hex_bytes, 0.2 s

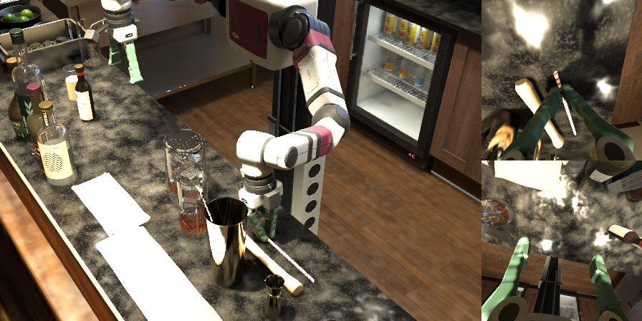R -278 663 1265, 0 100 0, -59 0 81, 100. L 55 890 934, 11 98 -14, 80 0 61, 2. Camera 904, 0 59 80, 100 0 0

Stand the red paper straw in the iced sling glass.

80C7FF8028008007FD0007F681B7D27FB7F77FEE1F
